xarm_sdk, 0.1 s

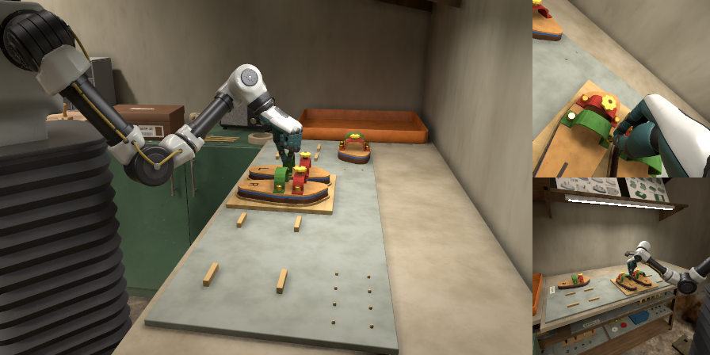R 519 -366 100, 0 0 -100, 63 -77 0, 0, tips 14 41 124, 17 51 126, 6 44 66, -10 41 59, -22 40 54. Base. Camera -226 -1183 429, 60 73 -33, 77 -64 -1
arm.set_servo_cartesian([519.1, -365.6, 99.9, -180.0, -0.1, 39.3])
arm.set_gripper_position(0)
arm.move_thumb(13.8, 40.9, 124.4)
arm.move_index(17.1, 51.1, 125.6)
arm.move_middle(6.5, 44.0, 66.4)
arm.move_ring(-10.0, 41.3, 59.2)
arm.move_little(-21.7, 40.1, 53.8)
base.move(0.0, 0.0, 0.0)

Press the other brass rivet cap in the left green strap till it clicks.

arm.set_servo_cartesian([518.5, -365.4, 75.0, -179.7, -0.1, 39.3])
arm.set_gripper_position(2)
arm.move_thumb(15.6, 47.6, 122.5)
arm.move_index(18.0, 44.8, 123.5)
arm.move_middle(6.5, 44.0, 66.8)
arm.move_ring(-10.1, 41.5, 59.7)
arm.move_little(-21.2, 40.5, 54.3)
base.move(-0.1, 0.0, 0.0)
